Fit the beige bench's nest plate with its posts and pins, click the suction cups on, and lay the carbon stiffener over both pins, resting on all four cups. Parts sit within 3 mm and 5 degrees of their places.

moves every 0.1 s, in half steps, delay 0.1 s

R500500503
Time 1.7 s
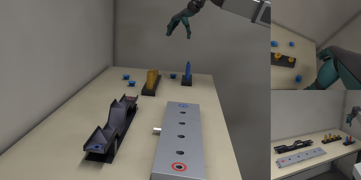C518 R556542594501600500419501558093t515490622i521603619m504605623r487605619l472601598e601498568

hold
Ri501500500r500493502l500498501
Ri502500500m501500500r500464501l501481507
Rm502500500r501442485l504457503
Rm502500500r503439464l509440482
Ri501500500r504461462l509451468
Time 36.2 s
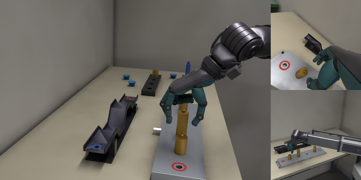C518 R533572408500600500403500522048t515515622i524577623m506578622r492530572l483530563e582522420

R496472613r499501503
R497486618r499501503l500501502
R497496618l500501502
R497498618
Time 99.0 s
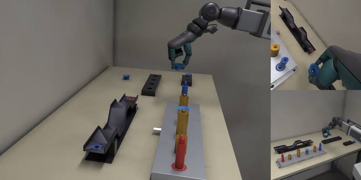C518 R544561505501600501401501483007t515526621i516562622m507533570r492529565l483531557e595514514

R487500392498504501500
R487500392498504501500
R487498392498504501500
R486498390498504501500
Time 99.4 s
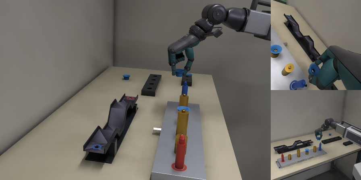C518 R541561482500600501401500487007t515526621i516562622m507533570r492529565l483531557e593514494

R486500390497504500500
R486500390497504500500
R487498392
R487498392498504501500
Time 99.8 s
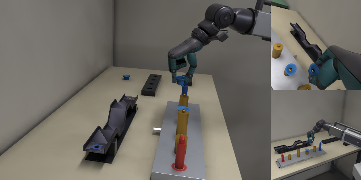C518 R538561458500600500401500490007t515526621i516562622m507533570r492529565l483531557e590514474

R487498392498504501500
R487500392500504500500
R486500390500504500500
R486504390497504500500
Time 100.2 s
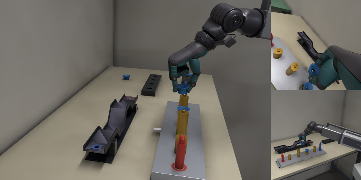C518 R536561435500600501400500493007t515526621i516562622m507533570r492529565l483531557e586514454

R487510392497504500500
R488524399498504501500
R489540406
R490552431498502501500
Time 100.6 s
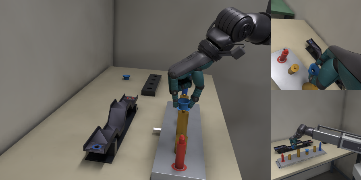C518 R533565413500600501400500496007t515526621i516562622m507533570r492529565l483531557e583516433

R493556459
R497542484
R500520497
hold
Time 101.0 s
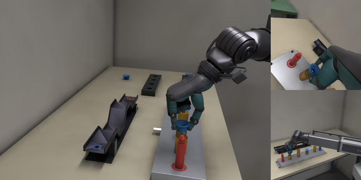C518 R532575404500600500400500497007t515526621i516562622m507533570r492529565l483531557e581525423

hold
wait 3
R498496504
hold
R498498504
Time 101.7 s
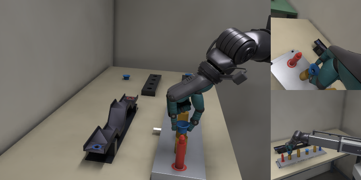C518 R532575404500600500400500497007t515526621i516562622m507533570r492529565l483531557e581525423

hold
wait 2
R503502503500500503500
R503504503501500504500
R501508502501500504500
